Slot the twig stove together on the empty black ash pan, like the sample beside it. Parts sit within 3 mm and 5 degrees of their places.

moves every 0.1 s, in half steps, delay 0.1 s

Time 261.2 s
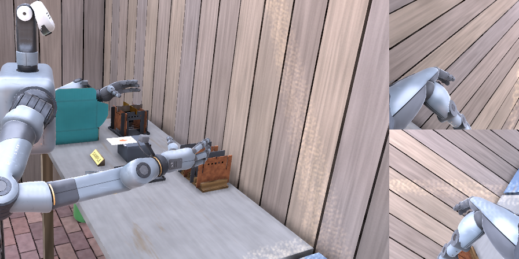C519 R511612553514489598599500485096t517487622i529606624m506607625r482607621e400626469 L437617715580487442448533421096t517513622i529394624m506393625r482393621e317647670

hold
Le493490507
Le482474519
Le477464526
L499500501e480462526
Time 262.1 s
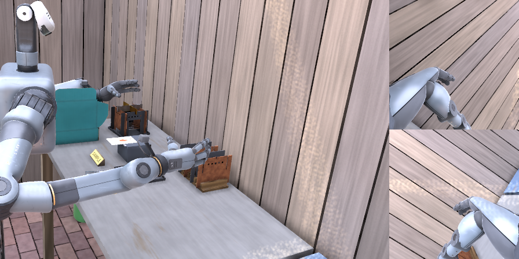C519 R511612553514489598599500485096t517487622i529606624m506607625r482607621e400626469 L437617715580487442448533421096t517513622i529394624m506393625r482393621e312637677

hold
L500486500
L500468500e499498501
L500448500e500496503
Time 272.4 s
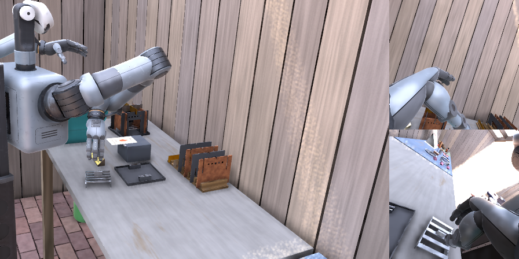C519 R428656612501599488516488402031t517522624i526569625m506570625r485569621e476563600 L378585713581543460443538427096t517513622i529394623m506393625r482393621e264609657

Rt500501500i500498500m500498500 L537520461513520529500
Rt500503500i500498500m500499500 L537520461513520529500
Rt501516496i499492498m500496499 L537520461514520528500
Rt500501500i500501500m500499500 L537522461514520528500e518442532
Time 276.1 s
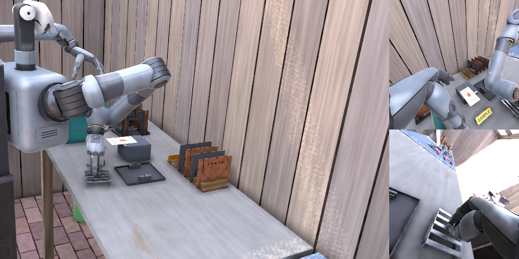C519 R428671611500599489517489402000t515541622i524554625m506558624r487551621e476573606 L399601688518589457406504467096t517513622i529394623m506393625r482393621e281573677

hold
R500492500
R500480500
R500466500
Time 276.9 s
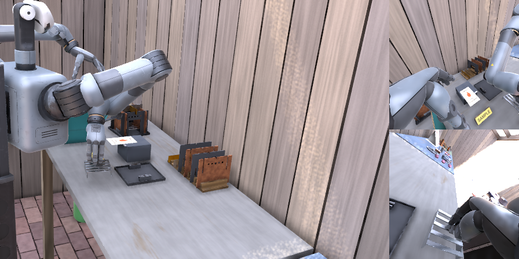C519 R428658611500599489517489402000t515541622i524554625m506558624r487550621e477566601 L399601688518589457406504467096t517513622i529394623m506393625r482393621e281572677

R500450500
R500470500
R500488500t509533481m500488494
hold
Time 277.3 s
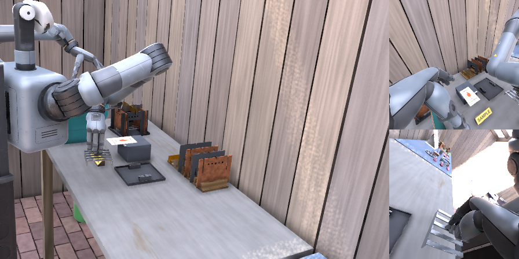C519 R428649610500599489517489402000t515541622i524554625m506558624r487550621e477559596 L399601688518589457406504467096t517513622i529394623m506393625r482393621e281572677

hold
R503492503500494500500
R508484506500488500500
R515478511499478499500
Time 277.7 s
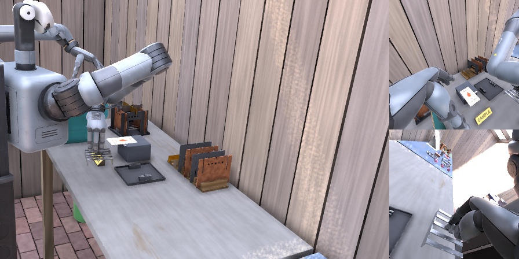C519 R429648611500599489520489403000t516541622i524554625m506558624r487550621e477559596 L399601688518589457406504467096t517513622i529394623m506393625r482393621e281572677

R521474514499472499500
R523476517500466500500
R526478517500464500500
R526482517500464500500
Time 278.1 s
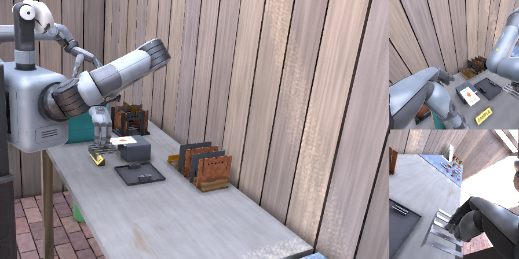C519 R433643614503599489541489410000t516541622i524554625m506558624r487550621e475556595 L399601688518589457406504467096t517513622i529394623m506393625r482393621e281572677

R526486517500464500500
R526490517499462499500
R526492517500462497500e492484497
R526496517501464499500e493486493
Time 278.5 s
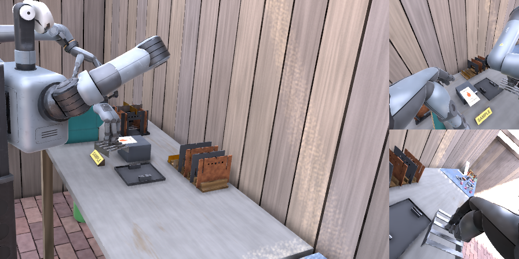C519 R439641618506599490565489425000t516541622i524554625m506558624r487550621e475553594 L399601688518589457406504467096t517513622i529394623m506393625r482393621e281572677

R526500517500464500500e498490491
R526502517499464499500
R526502517500464500500
R526506517500464500500
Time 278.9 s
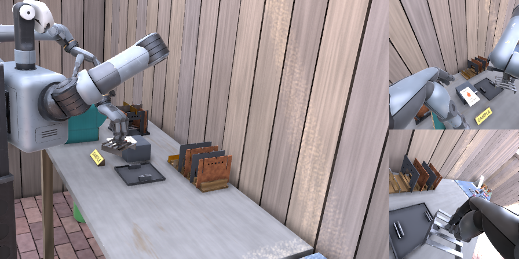C519 R445641622509599492583488445000t516541622i524554625m506558624r487550621e474551592 L399601688518589457406504467096t517513622i529394623m506393625r482393621e281572677

R525508515500462500500
R525510515500462500500
R526512517501464499500
R526516517501464499500
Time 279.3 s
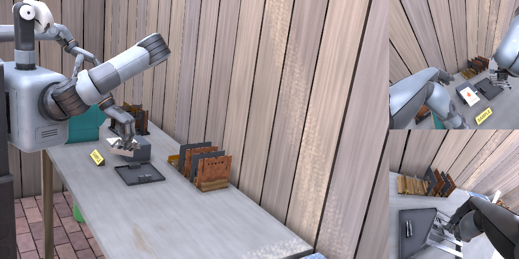C519 R451643625510599495595489471000t516541622i524554625m506558624r487550621e475550588 L399601688518589457406504467096t517513622i529394623m506393625r482393621e281572677

R526518517500464500500
R525522515500464500500
R525524515500464500500
R525528515500464500500
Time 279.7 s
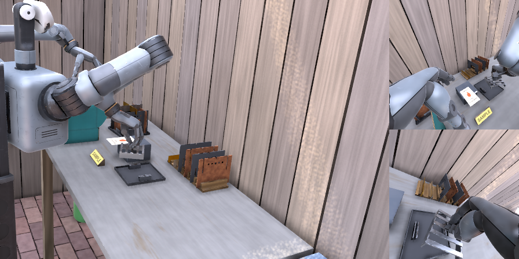C519 R457648629512599498599488498000t516541622i524554625m506558624r487550621e477551584 L399601688518589457406504467096t517513622i529394623m506393625r482393621e281572677

R525534515500462500500t509532482i498475487
R525542515501464499500e508510490
R522546512501470499500
R515544508500480500500
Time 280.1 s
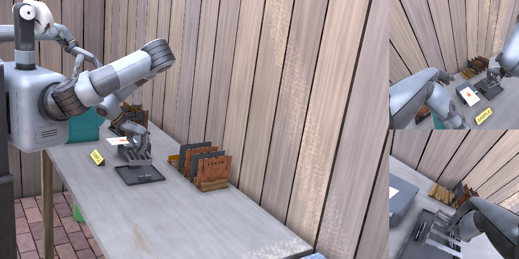C519 R463657633512599501596488525000t517541622i524554625m506557624r487550621e480553580 L399601688518589457406504467096t517513622i529394623m506393625r482393621e281572677

R507536505500488500500
R503520503
hold
hold
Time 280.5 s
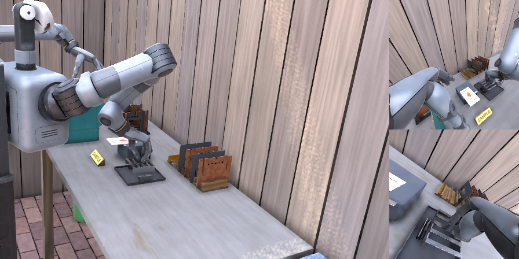C519 R465664634512599502594488532000t517541622i524554625m506557624r487550621e481557582 L399601688518589457406504467096t517513622i529394623m506393625r482393621e281572677

hold
hold
R499500499501498499500
R500504497501496499500
R499506496501494499500
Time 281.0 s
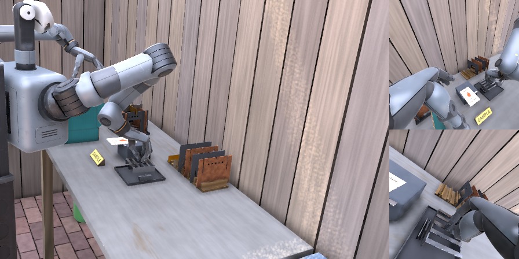C519 R465664634513599503593487533000t517541622i524554625m506557624r487550621e481557582 L399601688518589457406504467096t517513622i529394623m506393625r482393621e281572677

R499506496503494497500
R500510497
R500514500
R500516500
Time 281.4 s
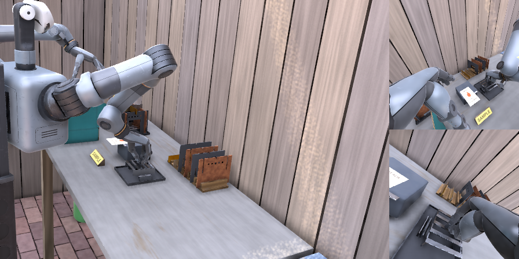C519 R465666633514599505592486536000t517541622i524554625m506557624r487550621e482558583 L399601688518589457406504467096t517513622i529394623m506393625r482393621e281572677

R500516500
R499516499
R499514499
R500508500
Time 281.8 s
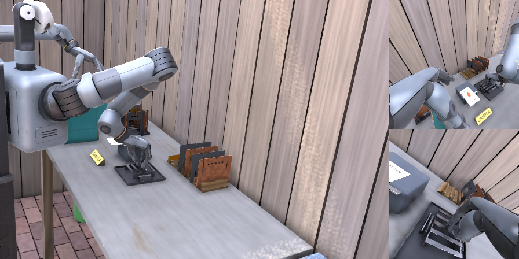C519 R465670633514599505592485536000t517541622i524554625m506557624r487550621e482561586 L399601688518589457406504467096t517513622i529394623m506393625r482393621e281572677

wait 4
R500498500
Rt506525488i498481491m500491496
Rt502509497i499493498m500497499
Rt500499500i500501500m500501500r500501500
Rt500499500i500501500m500501500r500502500
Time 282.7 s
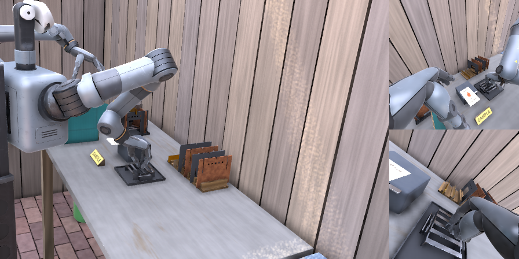C519 R465670633514599505592485536000t517540623i524554625m506557624r487550621e482562586 L399601688518589457406504467096t517513622i529394623m506393625r482393621e281572677

Rt500499500i500502500m500502500r500503500
Rt501499500i500502500m500502500r500503500
Rt501494500i501507500m500505500r499507500
Rt500493500i501507499m500505500r499508499
